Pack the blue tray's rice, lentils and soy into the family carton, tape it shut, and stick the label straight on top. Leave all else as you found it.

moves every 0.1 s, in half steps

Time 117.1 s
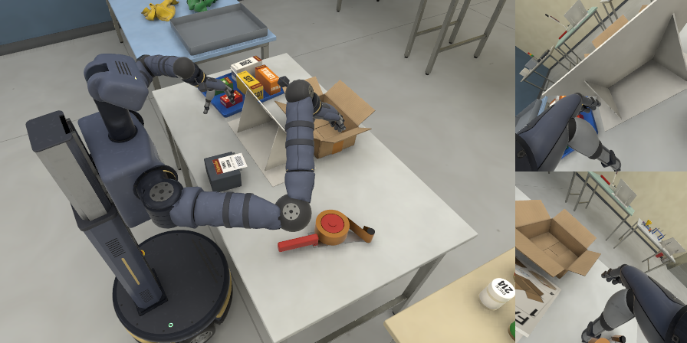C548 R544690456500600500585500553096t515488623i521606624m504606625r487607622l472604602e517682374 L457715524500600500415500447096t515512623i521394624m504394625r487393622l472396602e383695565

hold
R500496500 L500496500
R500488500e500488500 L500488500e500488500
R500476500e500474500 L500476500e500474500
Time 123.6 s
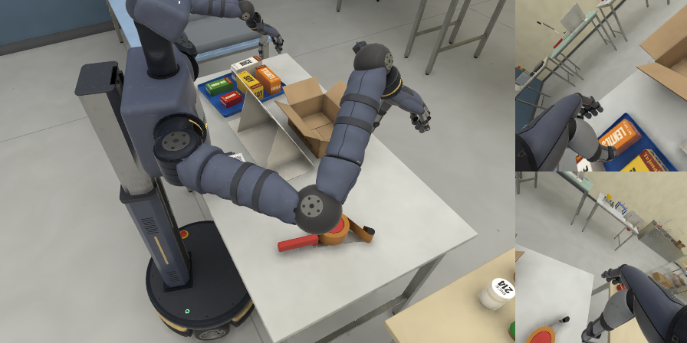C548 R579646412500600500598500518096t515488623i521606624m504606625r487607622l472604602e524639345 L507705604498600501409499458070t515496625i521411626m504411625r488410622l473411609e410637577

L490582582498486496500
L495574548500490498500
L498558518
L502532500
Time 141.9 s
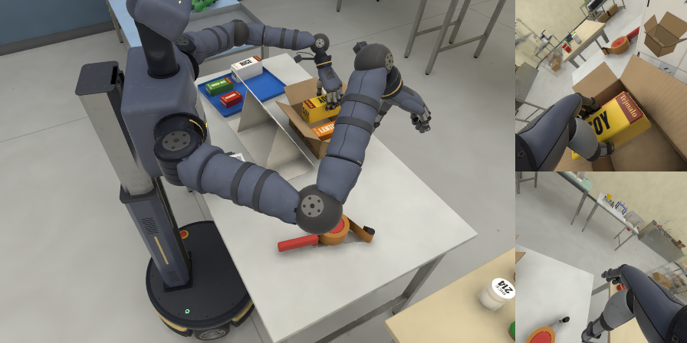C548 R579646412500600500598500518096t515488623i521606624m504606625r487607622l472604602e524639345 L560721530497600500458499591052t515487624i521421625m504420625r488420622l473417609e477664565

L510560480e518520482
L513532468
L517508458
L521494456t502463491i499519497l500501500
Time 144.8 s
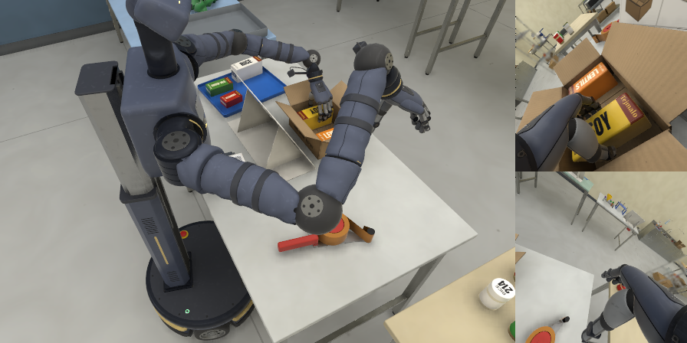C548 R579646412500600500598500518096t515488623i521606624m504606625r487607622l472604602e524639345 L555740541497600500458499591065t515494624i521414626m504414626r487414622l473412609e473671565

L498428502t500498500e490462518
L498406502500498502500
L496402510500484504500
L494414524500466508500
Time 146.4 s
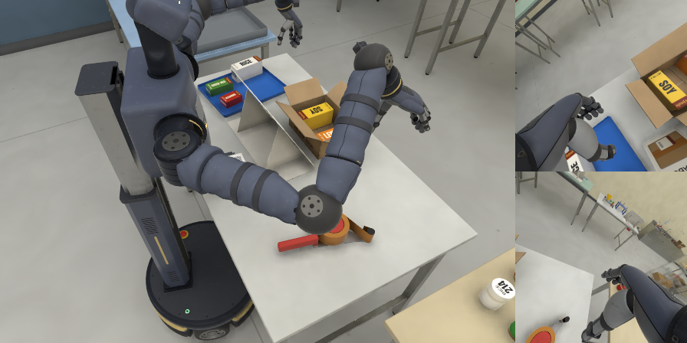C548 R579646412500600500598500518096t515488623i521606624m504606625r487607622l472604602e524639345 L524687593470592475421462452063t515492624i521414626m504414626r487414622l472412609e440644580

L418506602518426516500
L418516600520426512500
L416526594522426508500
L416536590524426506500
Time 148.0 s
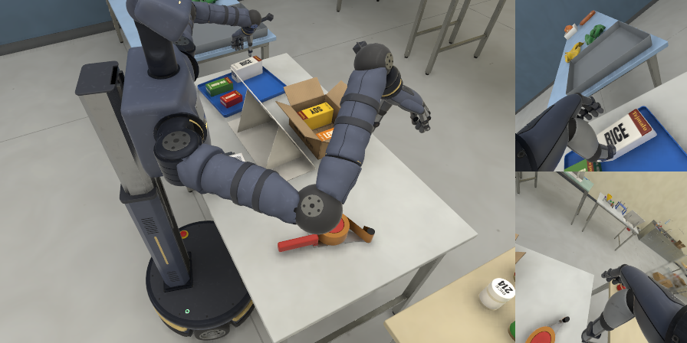C548 R579646412500600500598500518096t515488623i521606624m504606625r487607622l472604602e524639345 L479722640500600500555500416063t515492624i521414626m504414626r487414622l472412609e426648580

hold
L500514498t500503500i500497500m500497500r500497500l500497499
L502540498
L504560496
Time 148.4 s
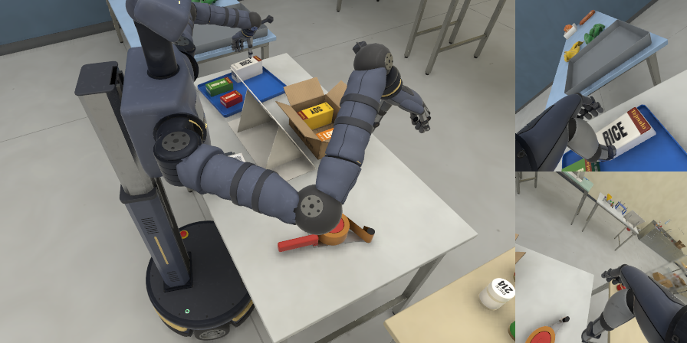C548 R579646412500600500598500518096t515488623i521606624m504606625r487607622l472604602e524639345 L479725639500600500555500417067t515494624i521412626m504412626r487412622l472410609e427649580

L504568496
L500566498
L500556498
L500538498
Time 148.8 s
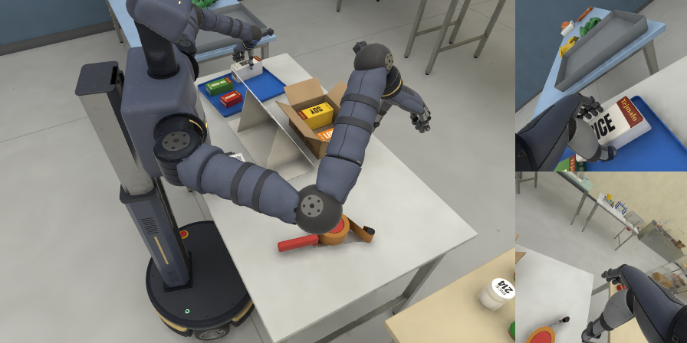C548 R579646412500600500598500518096t515488623i521606624m504606625r487607622l472604602e524639345 L479740639500600499555500416069t515495624i521411626m504411626r487411622l472409609e433653580

L500516500502498500500
hold
L500498500500500500500
hold
hold
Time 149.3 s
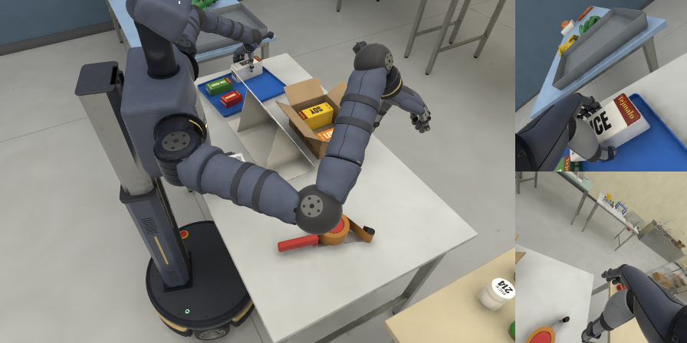C548 R579646412500600500598500518096t515488623i521606624m504606625r487607622l472604602e524639345 L479742639500600500555500417069t515495624i521411626m504411626r487411622l472409609e434654580

Lt500495500i500504500m500505500r500505500l500507501
hold
Lt500495500i500504500m500505500r500505500l500506500
Lt500495500i500505500m500505500r500505500l500504500
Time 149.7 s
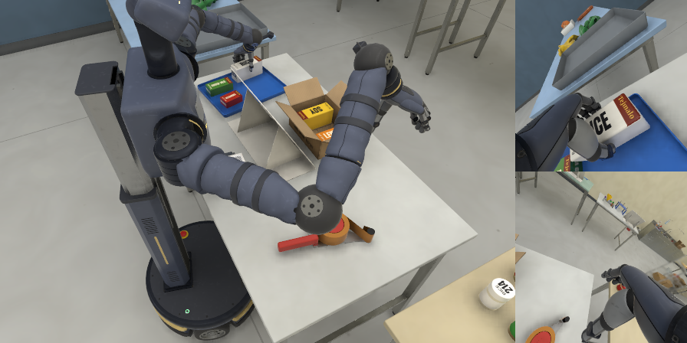C548 R579646412500600500598500518096t515488623i521606624m504606625r487607622l472604602e524639346 L479742639500600500555500417059t515491624i521416626m504417626r487416622l473417609e434654580

Lm500505500r500505500l500504500
Lt500501500i500505500m500505500r500505500l500505500
Li500505500m500501500r500501500l500504500
Li500505500l500499500
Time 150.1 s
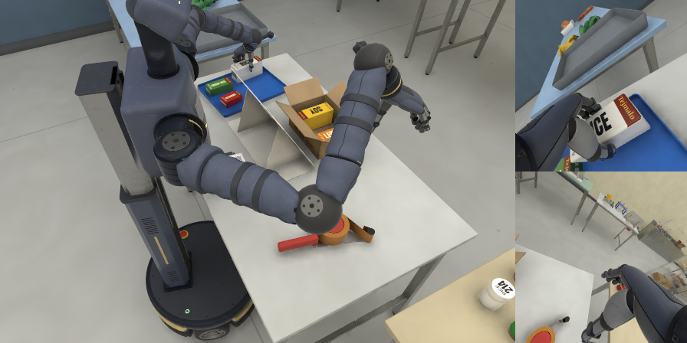C548 R579646412500600500598500518096t515488623i521606624m504606625r487607622l472604602e524639346 L479742639500600500555500417056t515492624i521421626m504420626r487420622l472421609e434654580

Lt500492500i500502500m500502499r500501500l500499500
Lt501477498i500508499m500507499r500503500l500501500
Lt502465493i500516497m500510498r500504499l500501500
Lt502463491i499519496m500511497r500505499l500502500
L500484500t502463491i499520496m500513497
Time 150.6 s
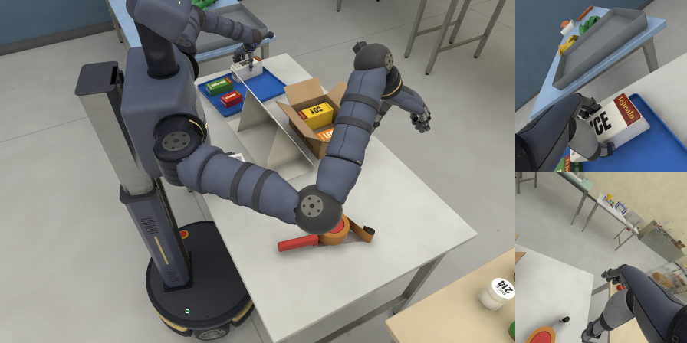C548 R579646412500600500598500518096t515488623i521606624m504606625r487607622l472604602e524639346 L479742639500600500555500417052t515488624i521421625m504421625r487421622l472421609e434654580

L498458500
L500426500r501505499l500502500
L498394498
L508384490492508500500
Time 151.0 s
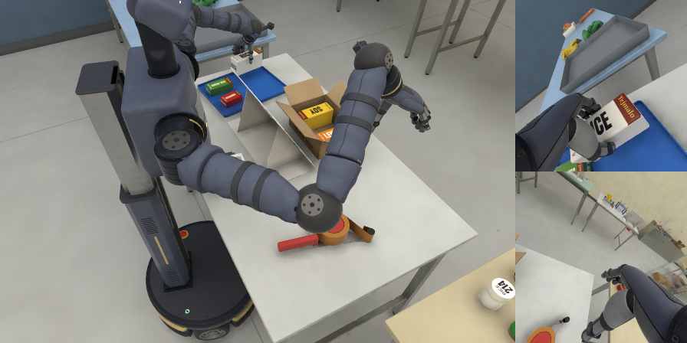C548 R579646413500600500598500518096t515488623i521606624m504606625r487607622l472604602e524639346 L480728639500600500555500417052t516488625i520421625m504421625r487422621l472422609e428649580

L524392480480522500500
L543410463472536501500
L553426445468546499500
L559442431468552495500
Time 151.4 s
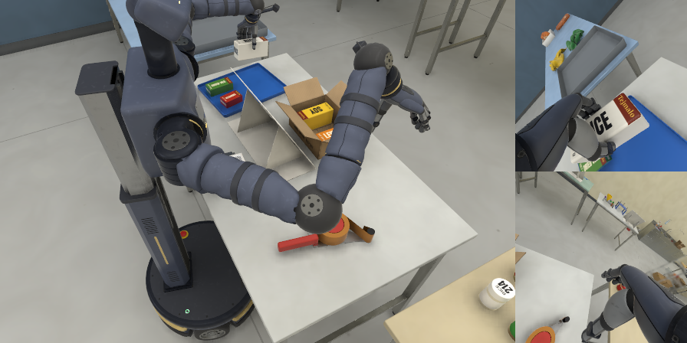C548 R579646413500600500598500518096t515488623i521606624m504606625r487607622l472604602e524639346 L487708631497598481533483407052t517488625i520421625m504421625r488422621l472422609e425646580

L560452423472554491500t499463490i500521496l501502500
L560460419474554489500
L560466417476556488500
L562472415478556486500
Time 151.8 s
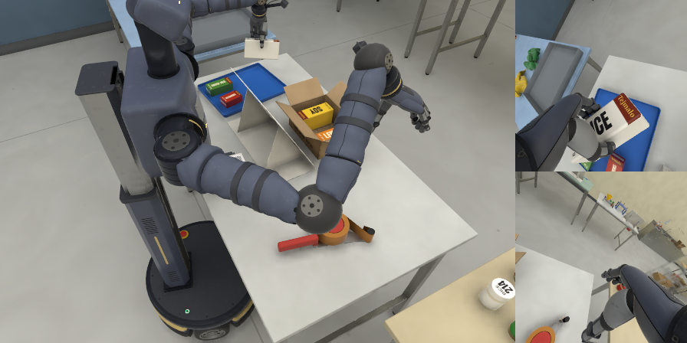C548 R579646412500600500598500518096t515488623i521606624m504606625r487607622l472604602e524639346 L500700613492593464492463407052t517488625i521421626m504421625r488422621l473422609e425646580

L564476413480556484500
L564478411484556482500
L560482409486556482500
L560484409488558482500
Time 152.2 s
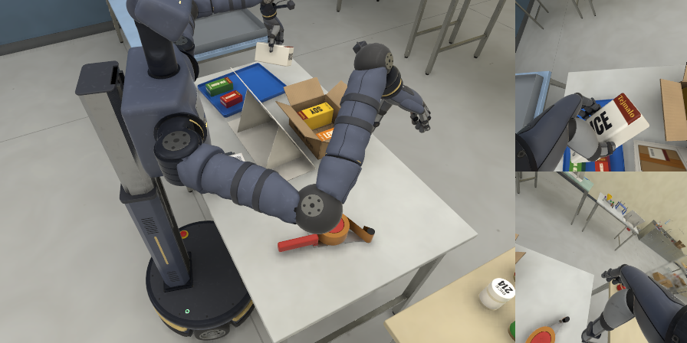C548 R579646412500600500598500518096t515488623i521606624m504606625r487607622l472604602e524639346 L514696593486589457450456425052t516488625i521421626m504421625r488421621l473422609e429646580

Re498500500 L560486411488558480500e528498501
L560490411490556478500
L560490411492556478500
L558494411494556478500t498463490
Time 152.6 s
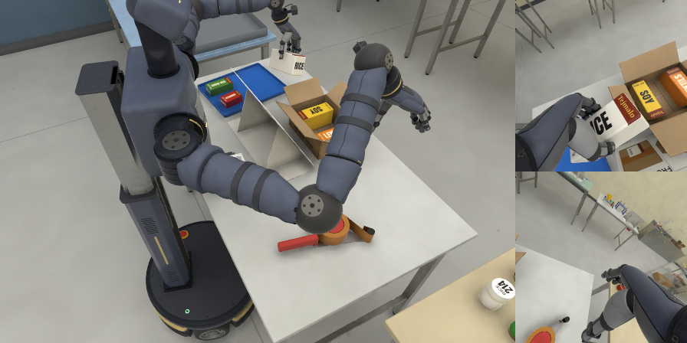C548 R579646412500600500598500518096t515488623i521606624m504606625r487607622l472604602e524639345 L527694573480589458417462459052t516488625i521421626m504421625r488421621l473422609e436647580

L556494413496556476500
L554496415498556476500
L554498415499554474500e550510493
L550500419501554474500e552510491
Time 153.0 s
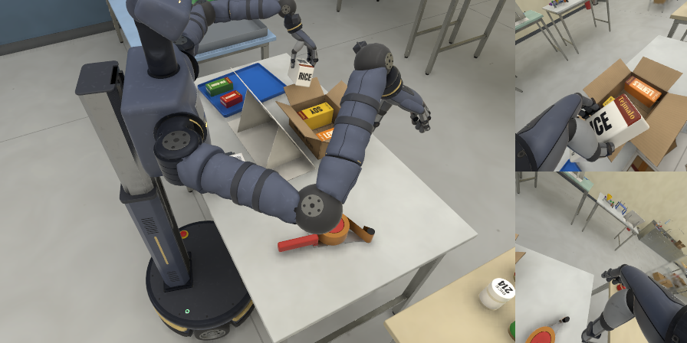C548 R579646412500600500598500518096t515488623i521606624m504606625r487607622l472604602e524639345 L540694555480592465402478499052t514488624i521421626m504421625r488421621l473422609e446649579

L548500421502556476500e552510489
L546502425504556476500
L545504429506556476500
L539508435508554476500
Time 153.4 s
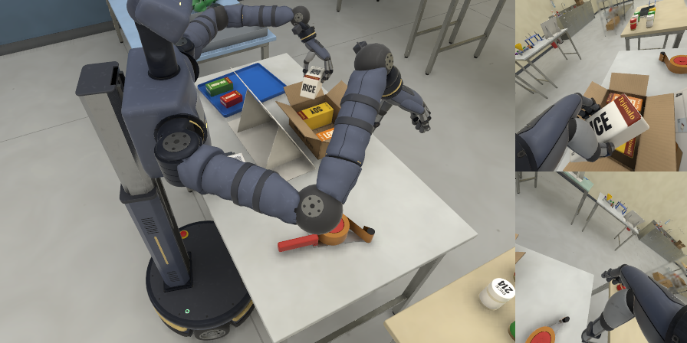C548 R580646412500600500598500518096t515488623i521606624m504606625r487607622l472604602e524640346 L550696539484596476409495540052t514488624i521422626m504421625r488421621l473422609e459653576

L535508439510554476500
L531510445512556478500
L527510451514556480500
L523512462516552482500
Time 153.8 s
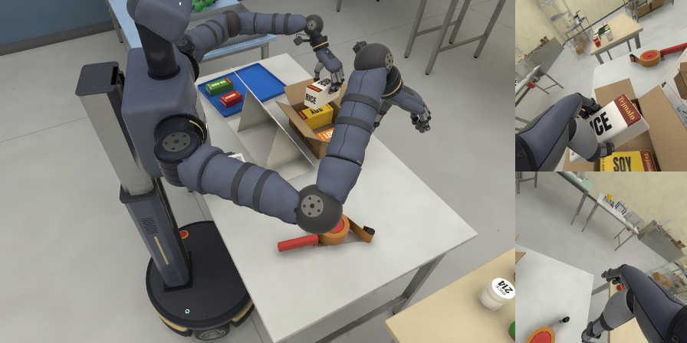C548 R579646412500600500598500518096t515488623i521606624m504606625r487607622l472604602e524640346 L558699527493599490433503575052t514488624i521422626m504421625r488421621l473422609e471657570

L517512472516548486500
L510518482512536490500t501462490i500519496m501512497r500504500l499502500e530500481
L502530490508520494500
L498530498504508496500
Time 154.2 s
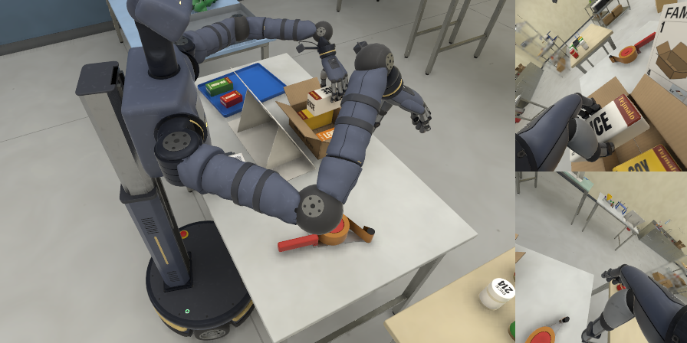C548 R580646412500600500598500518096t515488623i521606624m504606625r487607622l472604602e524639346 L561705523500600500456500590052t514488624i521422626m504421625r487421621l472422609e477658566

L498516500
hold
hold
hold
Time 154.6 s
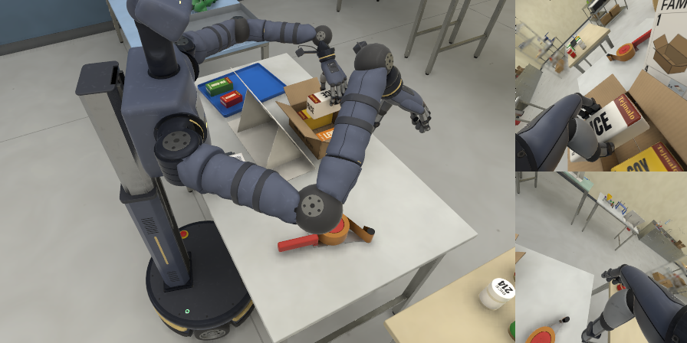C548 R580646412500600500598500518096t515488623i521606624m504606625r487607622l472604602e524639346 L561707523500600500457500590052t514488624i521422626m504421625r487421622l472422609e477659566

L498494498
hold
L498494498t502463490r500505500l500503500
hold
hold
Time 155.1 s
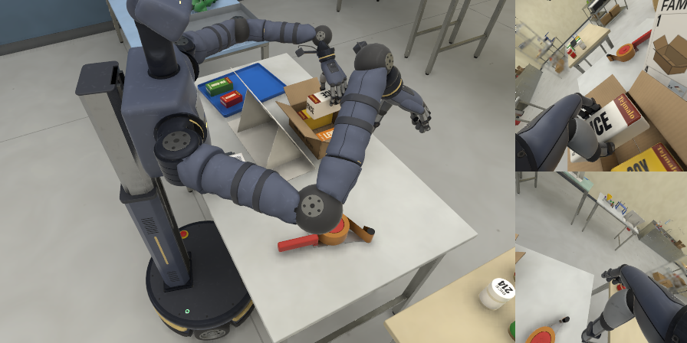C548 R579646412500600500598500518096t515488623i521606624m504606625r487607622l472604602e524639346 L561707523500600500457500590052t516488624i521422626m504421625r487421622l472422609e477659566

hold
L500516500500502502500
L502540500500504506500
L504566500502504506500
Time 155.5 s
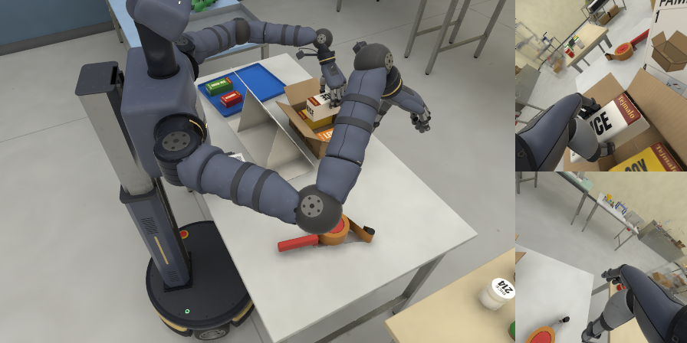C548 R579646412500600500598500518096t515488623i521606624m504606625r487607622l472604602e524639346 L561712523498600500458499591052t516488624i521422626m504421625r487422622l472422609e479661565

L504576502
L496574506
L490560514500500500500
L485534528t499463491i500520496r500505499l501503500e492510504
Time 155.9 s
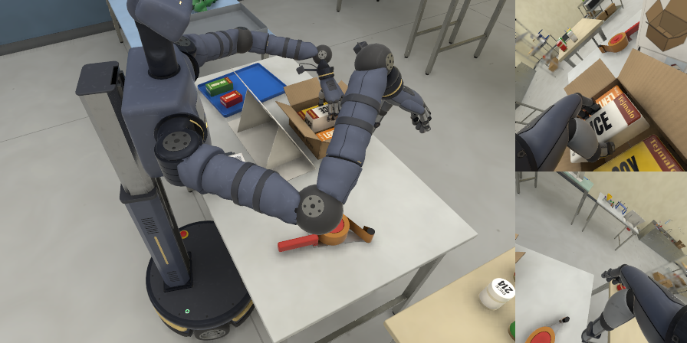C548 R580646412500600500598500518096t515488623i521606624m504606625r487607622l472604602e524639346 L561728525497600501459498591052t516488624i521422626m504421625r487422622l472422609e479668562

L481508538e482496514
L481494540e480492516
L485494530
L498494502
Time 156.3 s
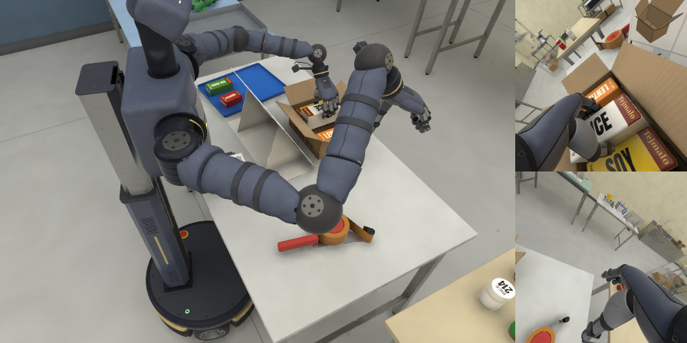C548 R579646412500600500598500518096t515488623i521606624m504606625r487607622l472604602e524639345 L557730532497600500459498591052t516489624i521422626m504422625r487422622l473422609e475668565

L511498474
L515510466
L511522474
L504532486
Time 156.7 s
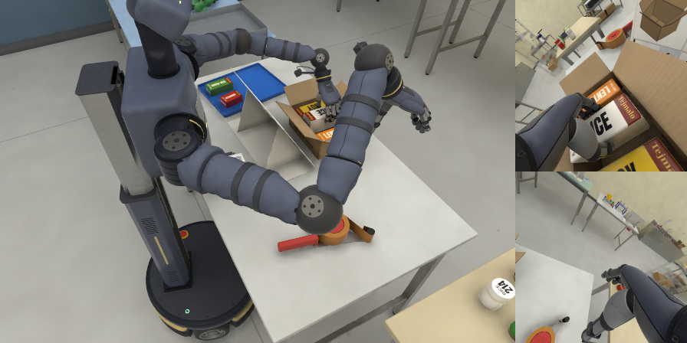C548 R580646412500600500598500518096t515488623i521606624m504606625r487607622l472604602e524639345 L560733527497600501459498591052t516489624i521422626m504422625r487422622l473422609e478670562

L500534498
L498534502
L498528500
L500514496
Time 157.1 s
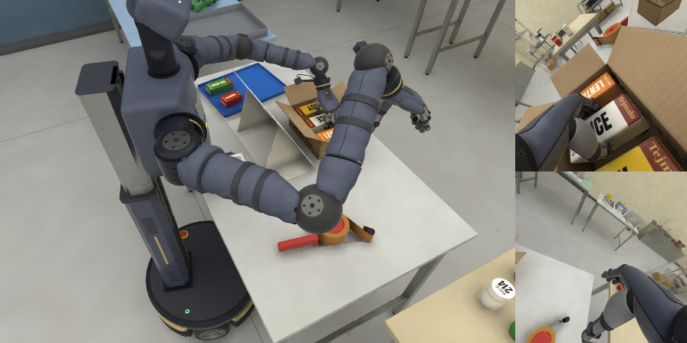C548 R579646412500600500598500518096t515488623i521606624m504606625r487607622l472604602e524639345 L560741527497600501459498591052t516489624i521422626m504422625r487422622l473423609e479674560

L500500498
L498496500
hold
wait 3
L500496500
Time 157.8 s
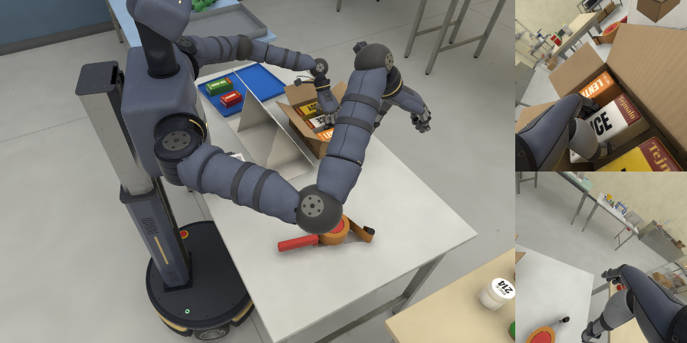C548 R579646412500600500598500518096t515488623i521606624m504606625r487607622l472604602e524639345 L560742527497600501459498591052t516489624i521422626m504422625r487422622l473423609e479674560

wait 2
Rt500504501i500496501m500496500r500496500l500497502 L500500500t499471494i499515497m501509498r501504500l499502500
Rt500512501i500488501m500488500r500488500l500491505 Lt499490499i500505499m500503499r500501500l500501500
Ri500487501m500488500r500488500 Lt500501500i500499500m500499500r500499500l500499500
Rt500512500i500489500m500488500r500489500l501491504 Lt500502500i500498500m500498500r500498500l500497500
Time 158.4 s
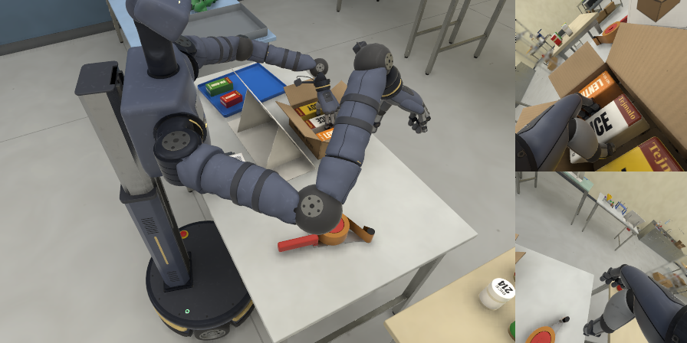C548 R579646412500600500598500518082t515498624i521594626m504596625r488596622l472597606e524639345 L560742527497600501459498591055t516491624i521421625m504421625r487421622l473422609e479674559

Rt500512500i500489500m500488500r500488500l501490503 Lt500502500i500496500m500496500r500496500l500497500
Rt500513500i500489500m500488500r500488500l500490502 Lt500503500i500496500m500495500r500495500l500495500
Rt500513500i500489500m500488500r500488500l500488501 Lt500504500i500494500m500491500r500494500l501493500
Rt500503500i500499500m500499500r500495500l500495500 Lt500502500i500496500m500491500l500495501
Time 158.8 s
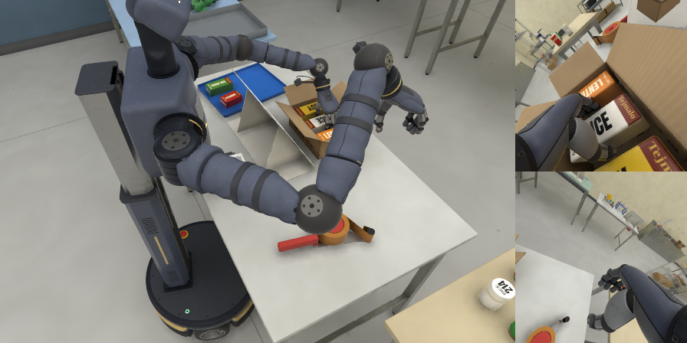C548 R579646412500600500598500518053t515513624i521581626m504581625r488582622l472583609e524639345 L560742527497600501459498591063t516494624i521416625m504417625r487416622l473416609e479674560

Rt501514498i500494499m500497499r500495500l500495500 Lt499499500i500498500m500492500
Rt500503500i500496500m500495500r500496500l500497500 Ll499498500
Rm500495500r500497500
Rt500501500i500498500m500499500 Lt500499500
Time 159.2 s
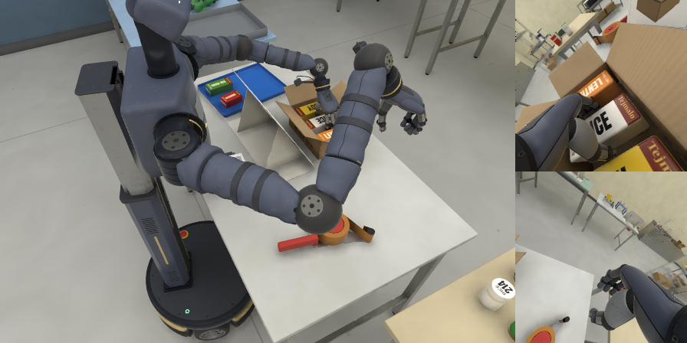C548 R579646412500600500598500518042t515519624i521576626m504576625r488576622l473578609e524639345 L560742527497600501459498591066t515493624i521414625m504412626r487414622l472412609e479674560

R498502498t500499500i500499500m500499500 L500496498t500499500
R492512496500492504500 L500476498m499498499
R486526492500482510500 L500454498e498474514
R474542487500472516500 L500430498e498464518
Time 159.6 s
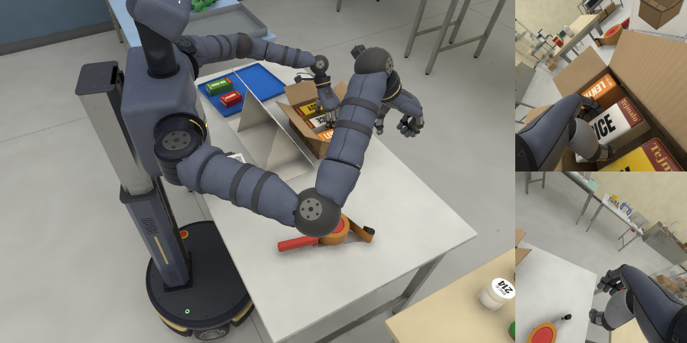C548 R577649412496600500597504524041t515519624i521575625m504576625r488576622l473578609e523641344 L560737527497600501459498591066t515493624i521414625m504410625r487414622l472411609e479671561

R464558485502462520500 L498414500m500503500e494458520
R452576481504452522500 L494408504m501504501
R442590477506442522500 L488408506
R435596475508438520500 L482408508
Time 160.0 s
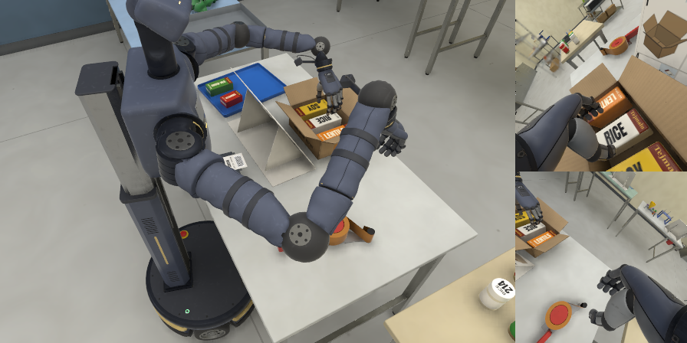C548 R567665407481598498581517557041t515519624i521575626m504575625r488576622l473578609e517650335 L559717527497600501459498591064t515493624i521414625m504413625r487414622l472411609e477663566

R431598475512438516500 L476410510m500501500
R429598475514438510500 L474412511
R429598475516440506500 L476418510
R431600473516444504500e441524457 L480434508
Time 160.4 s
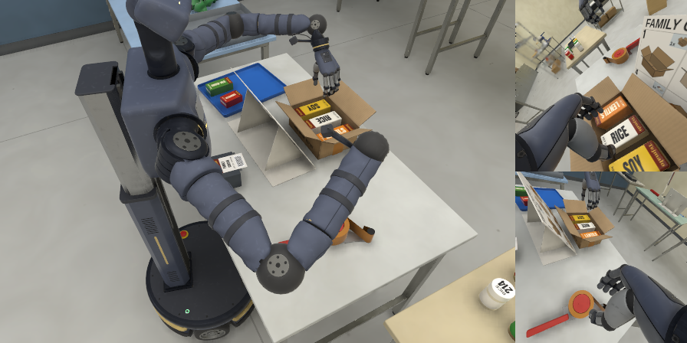C548 R551687402475597497544514588041t515519624i521575626m504575625r488576622l473578609e505661325 L554698530498600501459498591064t515493624i521414625m504414625r487414622l472411609e472656570

R431600473514446500500 L486454506e490476508
R433600475514448496500 L494474504
R433602475514450494500
R435602473512454490500
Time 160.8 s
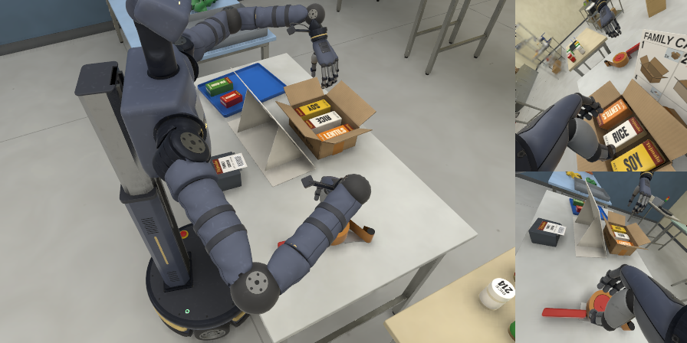C548 R536709397478598498507504600041t515519624i521575626m504575625r488576622l473578609e493664317 L552692531497600501459498591064t515493624i521414625m504414625r487414622l472411609e470653571

R439604473510458486500
R446604477506462484500
R456600479504470484500
R476582486502482490500
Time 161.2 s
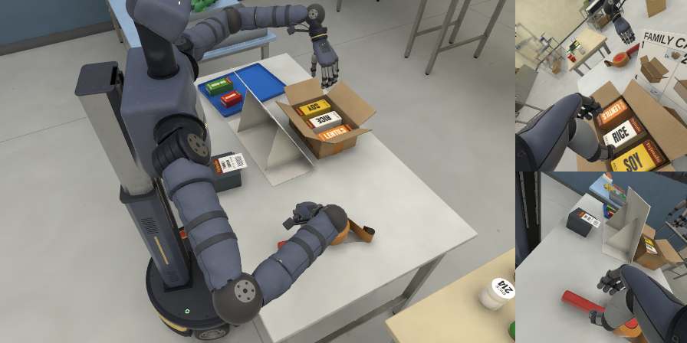C548 R525732391490599498479499598041t515519624i521575626m504575625r488576622l473578609e486666314 L552692530497600501459498591064t515493624i521414625m504414625r487414622l472411609e471653571

R492558494
R498530500
hold
R500500500
